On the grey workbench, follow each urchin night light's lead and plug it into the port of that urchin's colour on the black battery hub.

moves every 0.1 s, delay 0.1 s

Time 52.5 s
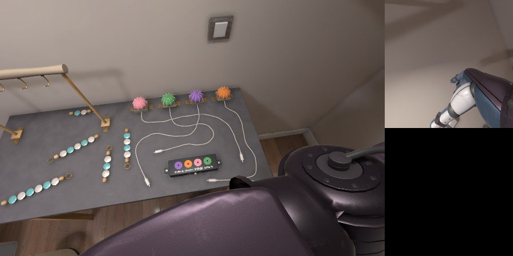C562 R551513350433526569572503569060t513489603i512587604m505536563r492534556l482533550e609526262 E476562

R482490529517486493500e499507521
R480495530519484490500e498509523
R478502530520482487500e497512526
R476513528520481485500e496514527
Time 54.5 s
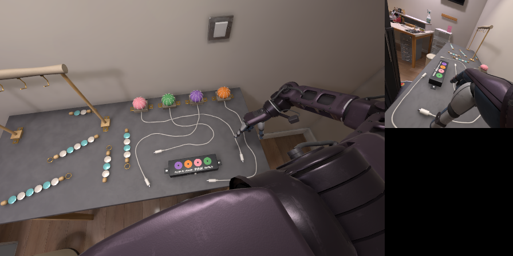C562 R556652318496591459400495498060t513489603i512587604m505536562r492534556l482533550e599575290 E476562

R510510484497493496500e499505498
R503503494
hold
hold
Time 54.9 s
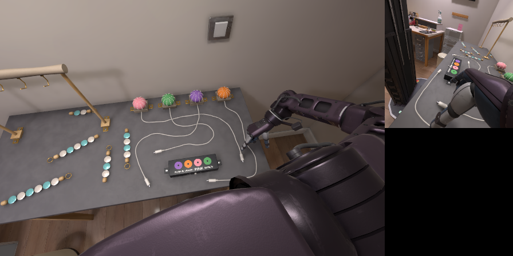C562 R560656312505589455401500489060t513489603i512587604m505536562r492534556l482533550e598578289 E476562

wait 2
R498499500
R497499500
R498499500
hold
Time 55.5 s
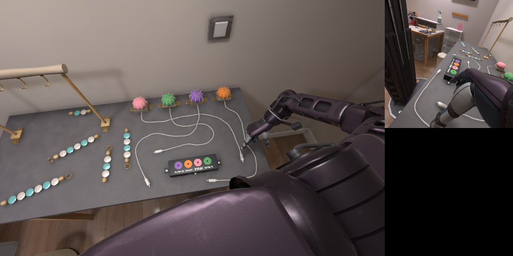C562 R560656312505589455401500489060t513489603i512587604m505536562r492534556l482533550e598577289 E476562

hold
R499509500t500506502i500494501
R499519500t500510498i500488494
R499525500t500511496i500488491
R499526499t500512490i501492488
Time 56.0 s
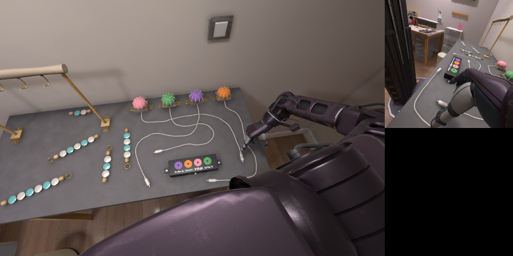C562 R560660313504589455401500489052t513494605i512581606m505536562r492534556l482533550e597581289 E476562

R497527499t500511488i501492490
R496526499t500512490i501490494
R496520499t501511494i501489497
R497513500500499499500t501510498i500494499e490507506
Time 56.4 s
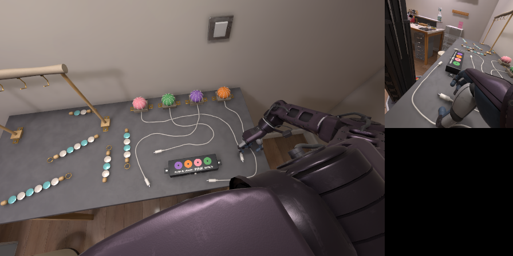C562 R559672312504589455401500490029t513510593i513567592m505536562r492534556l482533550e591590289 E476562

R498507500t500504500i500496500
R498503500
hold
R499500499t500501500
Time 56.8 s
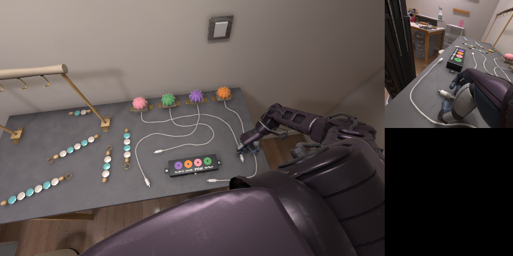C562 R559676312505589455401500489018t513518591i514560591m505536562r492534556l482533550e588592291 E476562

hold
hold
R495505500t501502499i501495499m500500499r500500499l501500499
R492510499t500501500i500499500m501500500r500499500
R490512498i500501500m501500500
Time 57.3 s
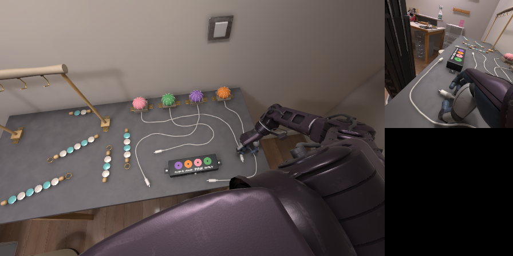C562 R558677312505589455401500489016t514519591i514559591m505536562r492534555l482533550e587593291 E476562

R490512498m500500501
R493511499
R497509499r500501500
R499508499
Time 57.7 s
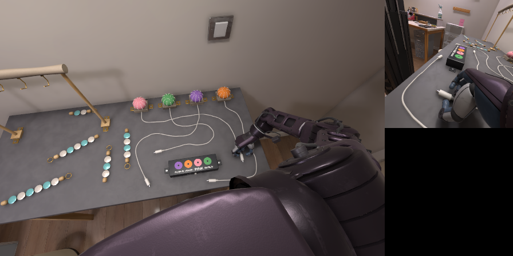C562 R555682312505589454401500489016t514520591i514560591m505536563r492533556l483533550e583597291 E476562

R500507499
hold
hold
R500501500
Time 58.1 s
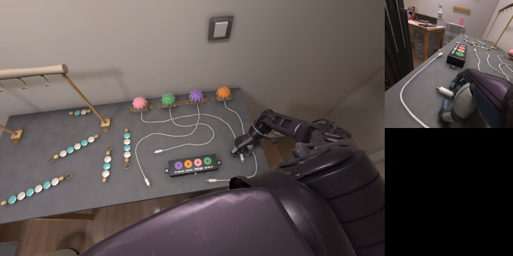C562 R555684312505589455401500489016t514520590i514560591m505536563r492534556l483533550e581599292 E476562

R500500500i500500501
hold
Rt500499501
Rt499499500
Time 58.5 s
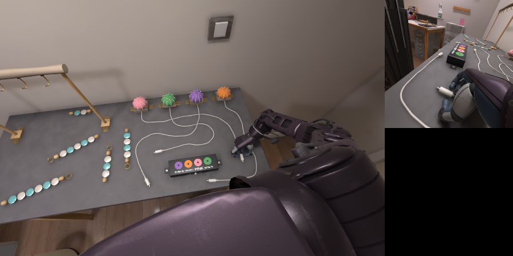C562 R555684312505589455401500489015t514520590i514559591m505536563r492534556l483533550e581599292 E476562

hold
Rt500504500i500495500
hold
Ri500495500
R499500499t500503500i501495500
Ri501495500
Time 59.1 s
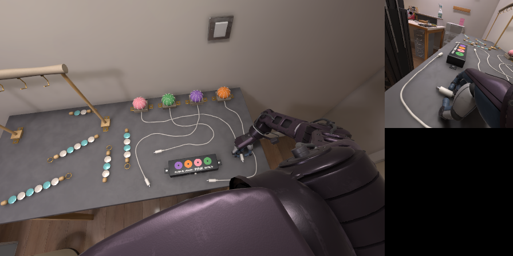C562 R555684312505589455401500489010t515523590i515555592m505536563r492534556l483533550e581599292 E476562

Rt500502500i501495500
Rt500503500i500495500
Rt500503500i500495500
Rt500503500i501495500
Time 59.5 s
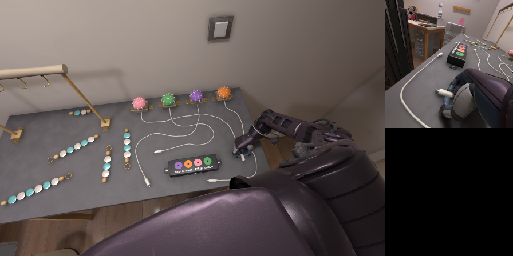C562 R555684312505589455401500489004t515526590i515549592m505536563r492534556l483533550e581599292 E476562

Rt500500499i501499499m500500499
Rt500503498i501497497m500500498r500500498l500500499
Rt500505497i500495496m500500497l500500498
Rt500503499i500498499m500500497r500500497
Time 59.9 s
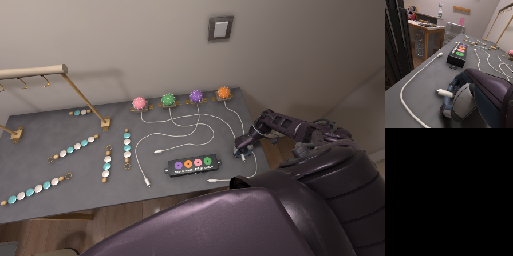C562 R555684312505589455401500489003t515526590i516547591m505536561r492534555l482533549e581599292 E476562

Ri500497500m500500497l500500498
Rm500500497r500500498l500500498
Rr500500498
Rm500500498l500501499
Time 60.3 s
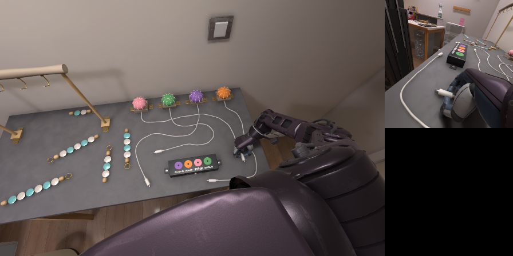C562 R555684312505589455401500489003t515526590i515547592m505537558r492534552l482533547e581599292 E476562

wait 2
Rr500501499
R500501499
hold
Ri501497498l500500499
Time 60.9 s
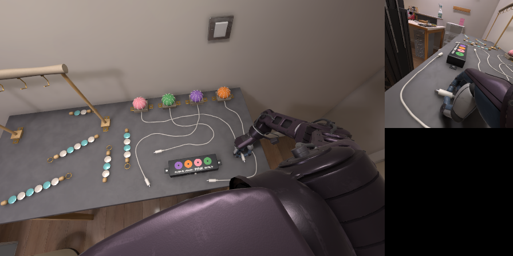C562 R555684312505589455401500489003t515526590i515547592m505536556r492535550l482534546e581599292 E476562

Rt501504499i501496498m500501499
R500500499500501500500r499501498l500501499
R499498499t501505498i501495497m500501498l500501499
R499494499500500500500m500500498l500501498
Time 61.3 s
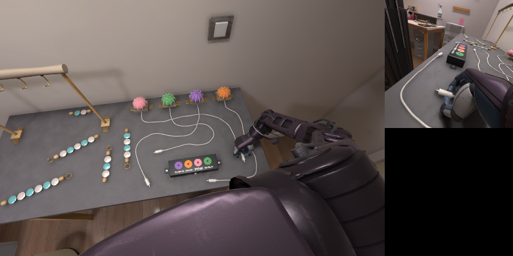C562 R555684312505589455401500489003t515527590i516547592m505537555r492535549l482534545e581599292 E476562

R499488499503499501500t500502499i500498498l500500499
R500481499507499502500i500498499m500500501l501500500
R498477498512499503500r500500501
R494477496515499504500t500503499i500497499l501499501
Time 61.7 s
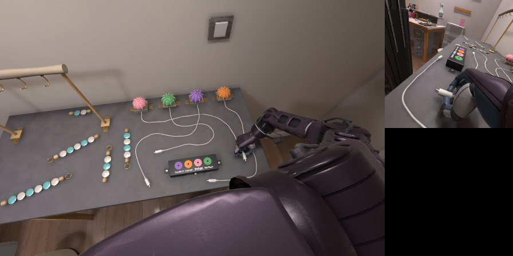C562 R555679312504592461401499488003t515526590i516547591m505537554r491536548l482535544e587595290 E476562

R488481495517499504500i500496498
R482486495518499505500t500504499i501495498m500500499r500500499
R478490495518498505500t500505498l500501499
R477492494517498505500i501496498m500500498
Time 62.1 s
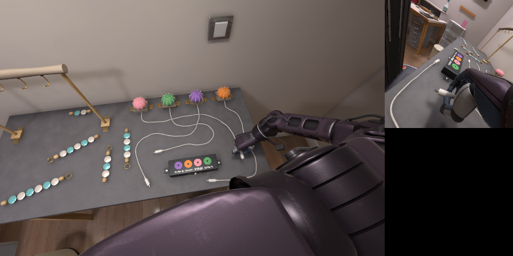C562 R549672311499599486401496485003t515526590i516547591m505538555r491535549l482534545e597584285 E476562

R477493495517498504500t501505498i501495497r500501499
R478493495518498504500t501503499i500497498
R477493494518499505500t501502500i500498499m500500501
R477493494518499505500m500500502r500499501l500499501
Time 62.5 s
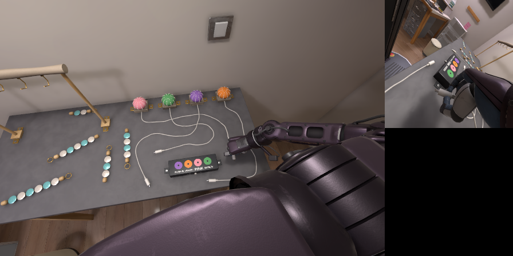C562 R540669309492599511402495481003t515526590i515547591m505538553r491536548l482535544e601580283 E476562

R477494495518498504500t500503499
R477495495517498504500e500503497
R476494494517498505500m500500501r500500501e500511488
R475494493516498505500l501500501e500521472
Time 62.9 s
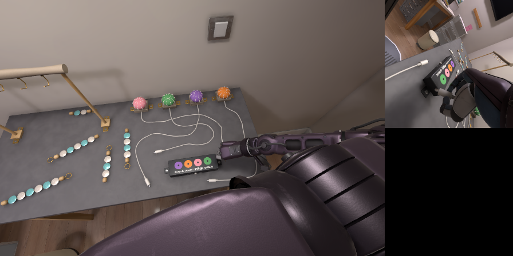C562 R531666308486592536403494477004t515526590i515547592m505537555r491535549l482534544e601579281 E476562

R476494494517498504500e498527460
R479494495518499503500
R479494495518499504500
R479495496518498504500i501496498
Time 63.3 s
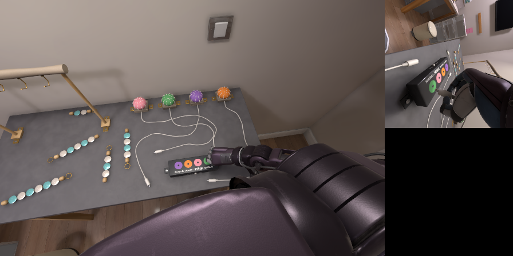C562 R521663307479580557404493474004t515526590i515547592m505537556r491535550l482534545e600590266 E476562

R478496496518498504500i500497499
R477496496518499504500
R477497496517499504500
R479503496515498503500
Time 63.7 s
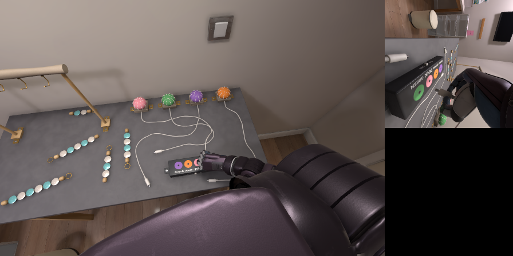C562 R512661305473561574405494470004t515526590i515547592m505537556r492535550l482534545e595599253 E476562

R483508497511499503500
R490510499506499502500
R495508500503499501500
R499506500501500500500
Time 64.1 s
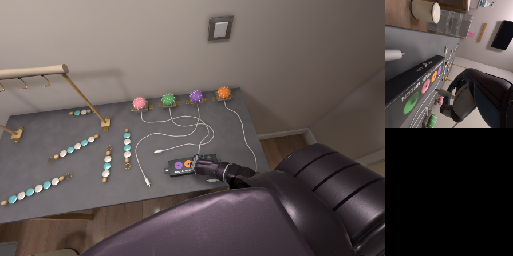C562 R506664305469549582406495467004t515526590i515547592m505537556r492535550l482534545e590605250 E476562

hold
hold
hold
R498503500501500500500
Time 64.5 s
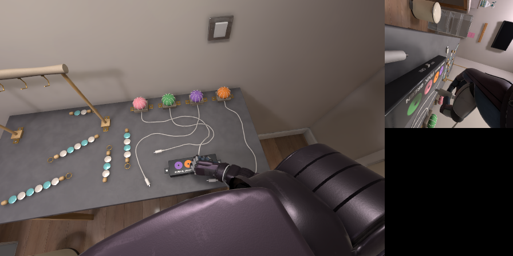C562 R506665305470548582406496468004t515526590i515547592m505537556r492535550l482534545e589605251 E476562

R498507500503500501500
R499508500503500502500e499502510
R499507500503500502500
R499507500
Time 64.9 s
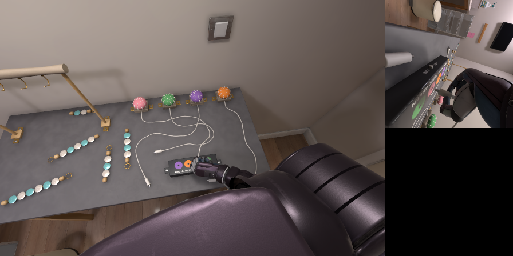C562 R506667305469545584406495467004t515526590i515547592m505537556r492535550l482534545e589606253 E476562

R499506500
R499505500
R499505500
Ri501496498
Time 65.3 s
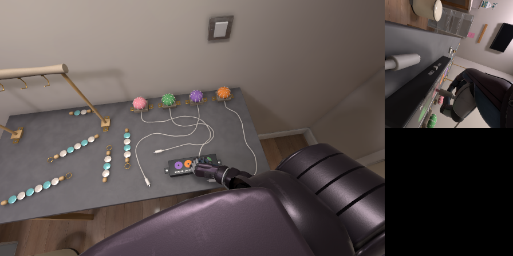C562 R506669305468544584406495467003t515526590i515547592m505537556r492535550l482534545e588607254 E476562

Ri501497498
hold
Ri501496498
Rt501504498i501495497m500500499r500500499l500501499
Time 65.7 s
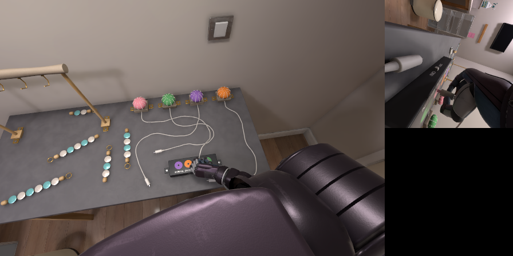C562 R506670304468544584406495467003t515526590i516547592m505537556r492535550l482534545e587607255 E476562

R499497500t501505498i501494497m500500498r500501498
R499494500t501506498l500500498
R499491501t501505498m500500498r500501498l500500498
R499490501t501503499i500497498m500500499r500500499l500500499
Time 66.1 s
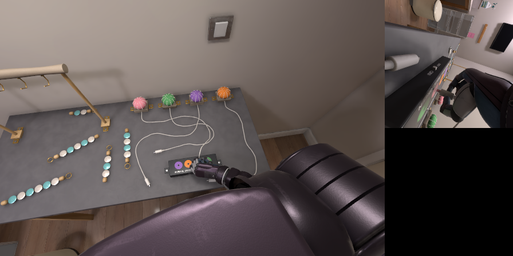C562 R506668304468544584406495467003t515527590i516547591m505537554r492536548l482535544e588607254 E476562

R498493500t501502500i500498499m500500501r500499500l500500501
R499497500m500500502r500499501
Rr500499502
Rt500503499m500500502l501500501
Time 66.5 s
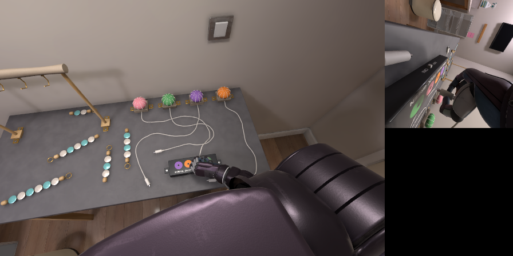C562 R506666305468544584406495467004t516526591i516547592m505537555r492535548l482534544e589606253 E476562

hold
hold
R498505500501500494500
R497509501501500490500
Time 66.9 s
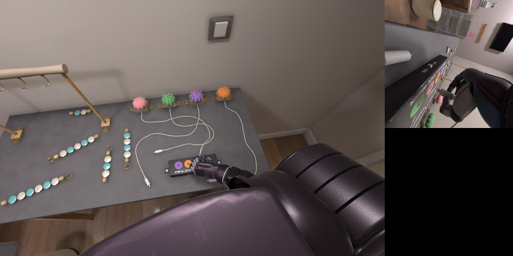C562 R506666305469544584406496467004t515526591i516547592m505537556r492535550l482534545e589606253 E476562

R498508500501500492500
R499506500
R499506500
R499505501
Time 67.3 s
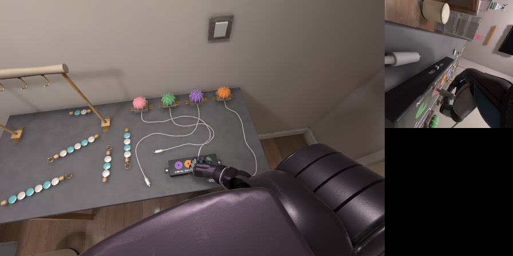C562 R506669305473545585406505467004t515526591i516547592m505537556r492535550l482534545e586608249 E476562

R499503500
Ri500497498
Rt501504498i501496498m500500499
Rt501505498i501495498m500500498r500501499l500500499
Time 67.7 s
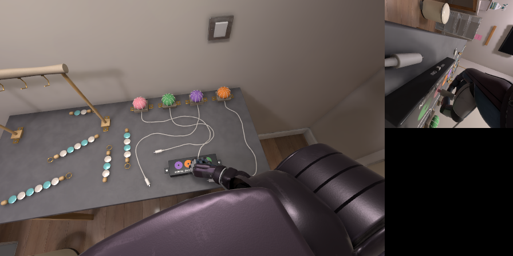C562 R505670305473545585406504467004t515526590i515547591m505537556r492535550l482534545e586609249 E476562

Rt501507497i501493497
R500502501t502514493i502487492
Rt503520488i504482486
R500503501r500500499
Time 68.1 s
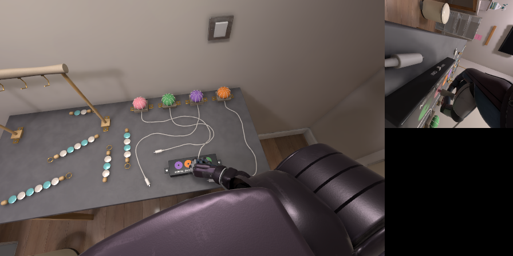C562 R506670305473545585406504467002t515528589i516547591m505537554r492536549l482534544e586609249 E476562

R501504501t503520489i504481486m500500499
R501506501l500501499
R501507501r500500499
R501507500
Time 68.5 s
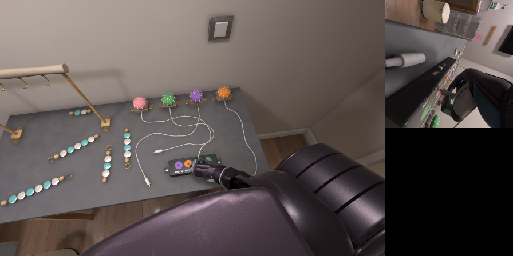C562 R506671305473545585406504467001t514529589i516547591m505537553r492536548l482535543e586609251 E476562

R501507500
R501507500
R501507500
hold
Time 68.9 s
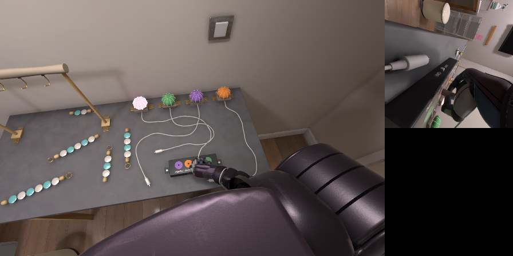C562 R506672305473545585406504468001t514529589i516547591m505537553r492536547l482535543e586609251 E476562

R501504500
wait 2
R500503500t502510495i502489494
R500502500t499500500i500499500
R499501499t500498500i500502500
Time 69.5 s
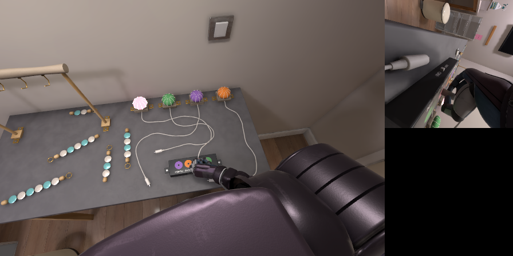C562 R506672305473545585406504467001t514529589i516547592m505537553r492536547l482535543e586609252 E476562

R499500499t500496501i499504500
R498499500t501493501i499508499m500500502r500500501l500500501
Rt501492501i499508499m500500505r500499504l500498504
Rt501498500i499505500r500499503l500499503
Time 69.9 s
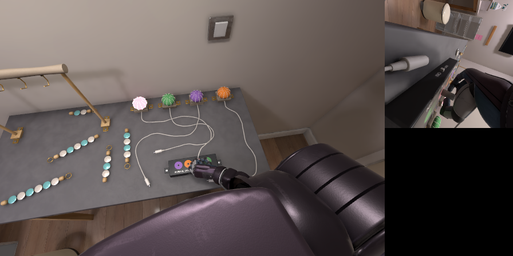C562 R506672305473546585406504467010t514523591i515554591m505537554r492536548l482535543e585609250 E476562

Rm500500505r500499505l501498504
Rm500500504r500499504l500500502
Rm500499504r500499504l500500502e503498508
Rl500500501
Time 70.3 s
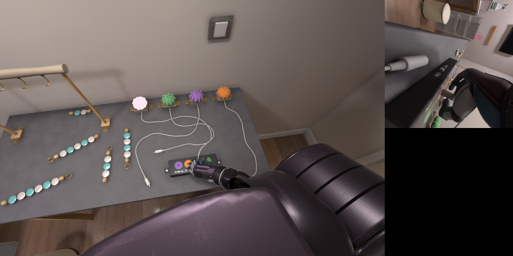C562 R506672305473546585406504467012t514522590i514557592m505537560r492534553l482533548e585609250 E476562

Rl500500501e505496515
Rl501499502e505495520
Re505494522
Re504494524
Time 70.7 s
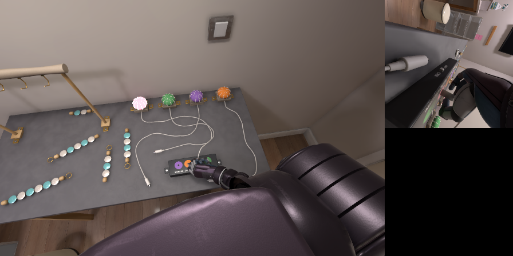C562 R506672305473545585406504467012t514522590i514557592m505536562r492534555l482533549e587608256 E476562

R500500499t500497500i500502500e504494522
R501499496m499501501e503496510
R501499492e503497498
R503498488e504497493
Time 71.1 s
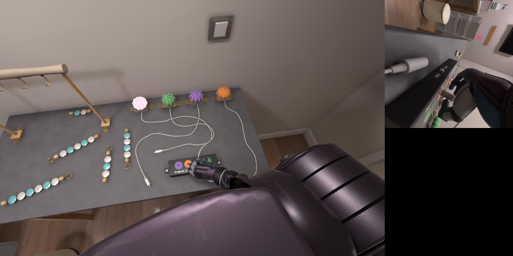C562 R506672303473546585406504467015t514520590i514559592m505537563r492534555l482533550e588606263 E476562

R504497485499501501500
R504495485496503502500
R503494485492506504500
R502491487489509506500
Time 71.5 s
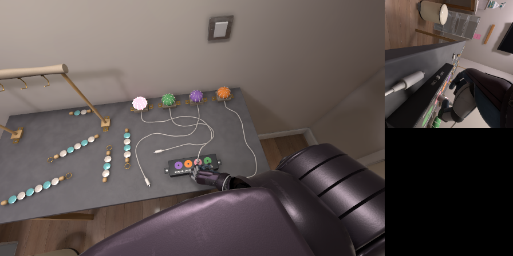C562 R508670297475549584405501470016t514520590i514559592m505537563r492534555l482533550e590604260 E476562

R500489490488511507500
R495487495488511507500
R490488500487512508500
R486493504487512508500
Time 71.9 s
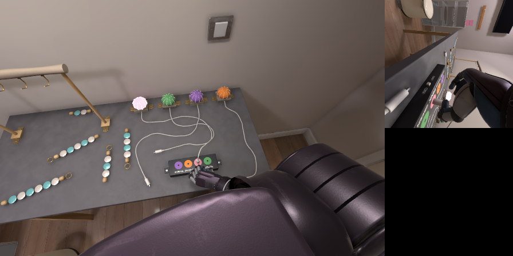C562 R508666294482561577402487487016t514520590i514559592m505537563r492534555l482533550e592602254 E476562

R484498506487511507500
R483500508487511507500
R483501509487511508500
R483501509487512508500
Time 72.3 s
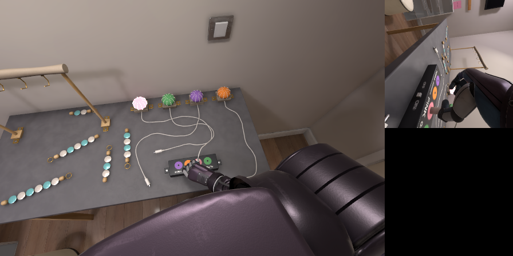C562 R502666296486573567403476507016t514520590i514559592m505537563r492534555l482533550e589606253 E476562

R483501508487511507500
R483500508487511507500
R484501508487511507500
R484501508487511508500
